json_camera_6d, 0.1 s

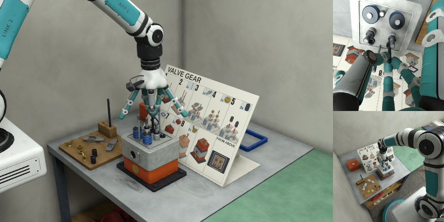R -43 2 1322, 4 91 42, 1 -42 91, 2, tips 0 -9 147, 98 -32 141, 7 8 147, -5 6 147, -100 -32 140. Base. Camera 755, -1 -91 -42
{"arm": {"position": [-0.043, 0.002, 1.322], "rotation": [-0.999, 0.030, 0.021, 0.006, -0.417, 0.909], "gripper": 0.002, "thumb": [0.000, -0.009, 0.147], "index": [0.098, -0.032, 0.141], "middle": [0.007, 0.008, 0.147], "ring": [-0.005, 0.006, 0.147], "little": [-0.100, -0.032, 0.140]}, "base": [0.000, 0.000, 0.000]}

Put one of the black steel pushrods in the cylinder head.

{"arm": {"position": [-0.043, 0.025, 1.332], "rotation": [-0.999, 0.031, 0.022, 0.007, -0.419, 0.908], "gripper": 0.000, "thumb": [0.000, 0.001, 0.141], "index": [0.099, -0.032, 0.140], "middle": [0.002, 0.000, 0.142], "ring": [-0.001, -0.002, 0.142], "little": [-0.100, -0.032, 0.140]}, "base": [0.000, 0.000, 0.000]}
